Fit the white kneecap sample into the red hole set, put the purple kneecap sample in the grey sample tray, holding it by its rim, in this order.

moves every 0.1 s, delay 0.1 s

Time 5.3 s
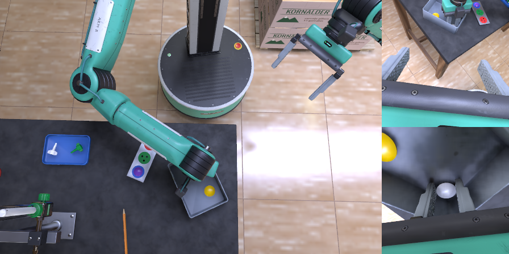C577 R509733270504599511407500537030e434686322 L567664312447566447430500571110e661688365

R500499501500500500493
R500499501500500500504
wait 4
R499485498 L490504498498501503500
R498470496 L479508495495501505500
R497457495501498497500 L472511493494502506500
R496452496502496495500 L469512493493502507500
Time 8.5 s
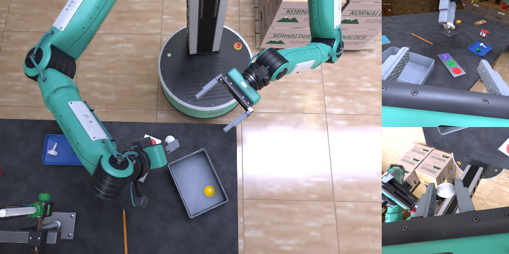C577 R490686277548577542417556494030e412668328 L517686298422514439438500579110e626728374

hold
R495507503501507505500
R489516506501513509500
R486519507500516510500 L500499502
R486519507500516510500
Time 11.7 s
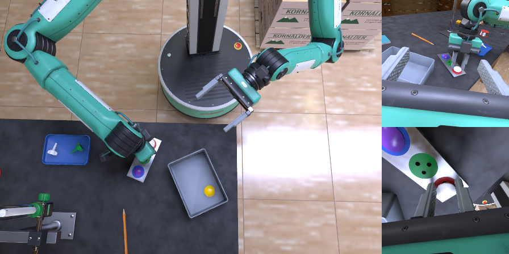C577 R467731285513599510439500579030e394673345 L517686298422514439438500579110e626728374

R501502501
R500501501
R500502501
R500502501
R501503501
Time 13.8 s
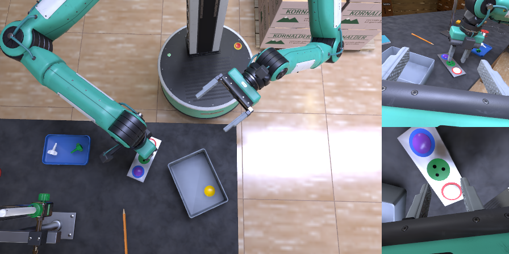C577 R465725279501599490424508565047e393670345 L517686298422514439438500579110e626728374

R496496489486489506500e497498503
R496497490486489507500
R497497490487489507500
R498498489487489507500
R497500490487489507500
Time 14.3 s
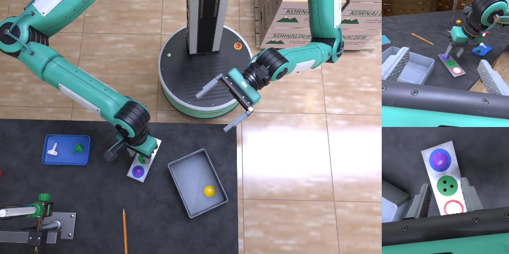C577 R462723273494594465411511545047e391668347 L517686298422514439438500579110e626728374

R497500490487489506500
R497499490487488506500
R497500489487489507500
R498501489486489507500
R498501490486489506500
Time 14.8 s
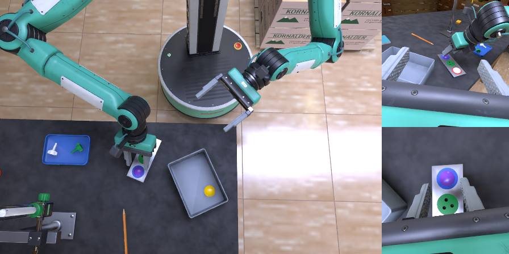C577 R460724267492582443403507523047e389669351 L517686298422514439438500579110e626728374

R497500490487489506500
R498500491488489506500
R500500495492493504500
hold
hold
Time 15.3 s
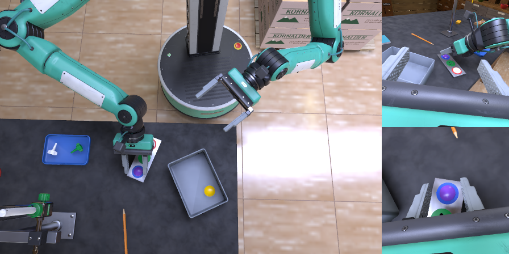C577 R459725262496569427400500506047e386670354 L517686298422514439438500579110e626728374

hold
R500505500
R500511500499500499500
R501512500
R501507501
R501503501
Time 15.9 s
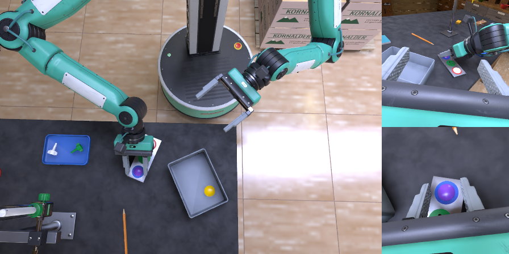C577 R459729262496568427400501506047e387672355 L517686298422514439438500579110e626728374

R501500501
hold
hold
R501499501500500500474
hold
hold
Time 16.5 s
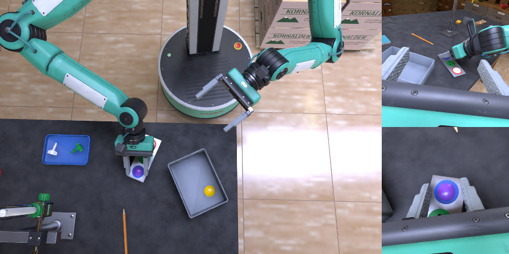C577 R459730262496568427400501506043e387672355 L517686298422514439438500579110e626728374

hold
hold
hold
R503484501500500500490e500492497
R506469501501498501500e500486495
R515460500502495501500e502486492
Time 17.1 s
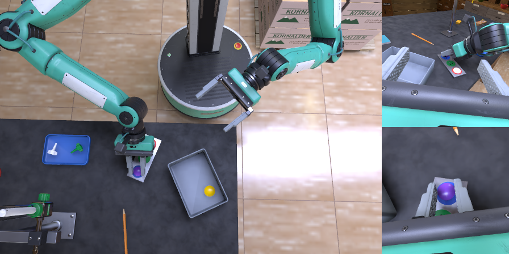C577 R460726262497568427400501505027e387671354 L517686298422514439438500579110e626728374

R523459499503492501500e507488487
R533469498505489501500e513491481
R539482497506486502500e518495477
R545491496507484502500e522498474
R548495496507483502500e524498473
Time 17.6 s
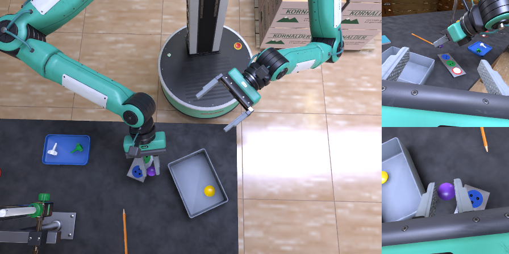C577 R475711260508574434401498486027e391665347 L517686298422514439438500579110e626728374

R549496497507483502500
R548498498506484502500
R543503498506486501500
R536509498505488501500
R527513499503492501500
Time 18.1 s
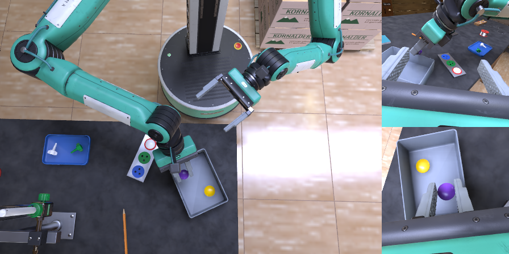C577 R500711257523582448409499458027e405665333 L517686298422514439438500579110e626728374

R518515500502495500500
R509510500
R503502501500499500500
hold
hold
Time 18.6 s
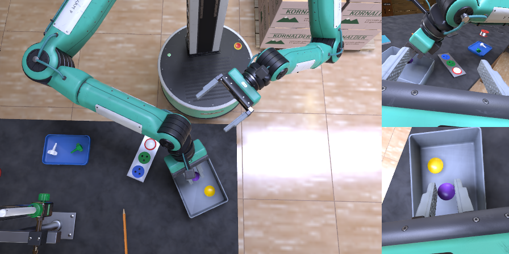C577 R506717256526584452412500452027e411668329 L517686298422514439438500579110e626728374

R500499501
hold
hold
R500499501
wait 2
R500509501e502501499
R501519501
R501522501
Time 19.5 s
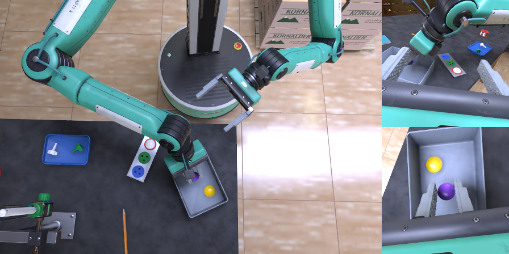C577 R506720256526584452412500452027e411668329 L517686298422514439438500579110e626728374

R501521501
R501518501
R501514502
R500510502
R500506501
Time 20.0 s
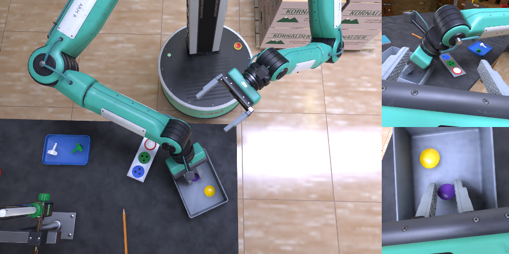C577 R506730256526584452412500452027e412673329 L517686298422514439438500579110e626728374

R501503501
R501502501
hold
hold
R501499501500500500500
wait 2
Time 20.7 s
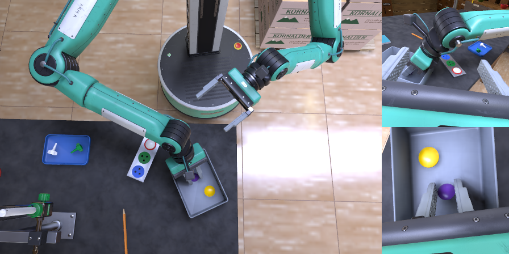C577 R506730256526584452412500452027e412673329 L517686298422514439438500579110e626728374

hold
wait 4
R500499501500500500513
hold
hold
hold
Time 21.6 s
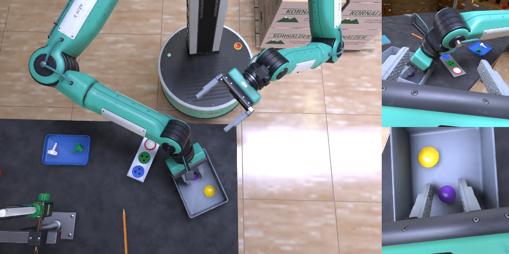C577 R506731256526584452412500452040e412673329 L517686298422514439438500579110e626728374

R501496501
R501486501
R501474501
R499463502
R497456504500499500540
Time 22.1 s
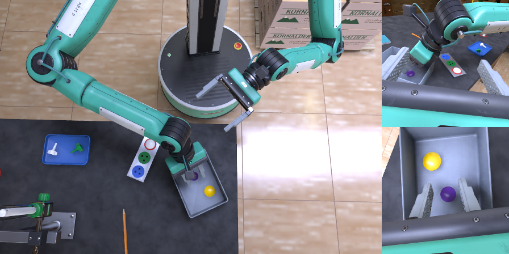C577 R506723256526584452412500452040e411671329 L517686298422514439438500579110e626728374

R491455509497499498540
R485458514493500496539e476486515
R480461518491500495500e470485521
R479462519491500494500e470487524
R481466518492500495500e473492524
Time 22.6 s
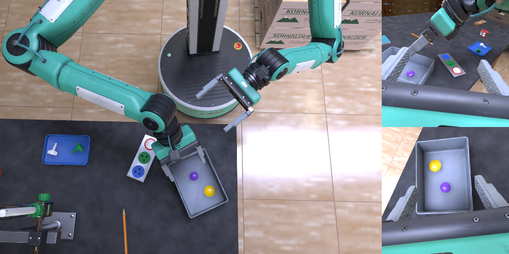C577 R499701263531576444413500451090e401663335 L517686298422514439438500579110e626728374

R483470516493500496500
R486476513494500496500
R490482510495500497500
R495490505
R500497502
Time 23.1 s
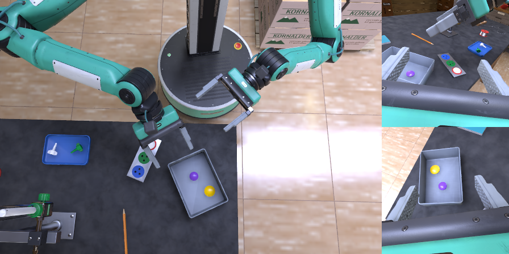C577 R491688270536567435413500451090e389659347 L517686298422514439438500579110e626728374

hold
hold
hold
hold
hold
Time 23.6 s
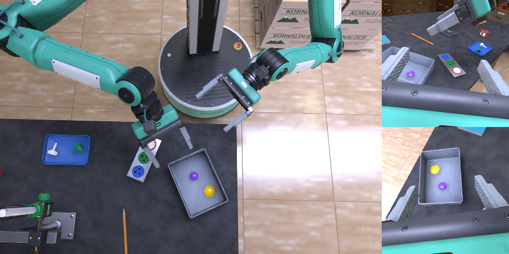C577 R491688269536567435413500451090e389659348 L517686298422514439438500579110e626728374

hold
hold
hold
hold
hold
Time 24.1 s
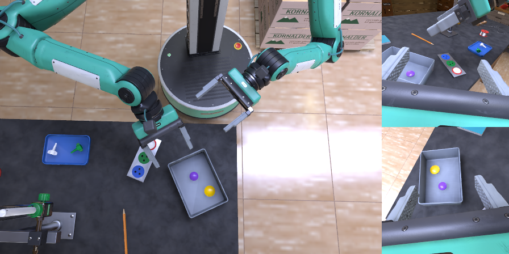C577 R491688269536567435413500451090e389659348 L517686298422514439438500579110e626728374

done
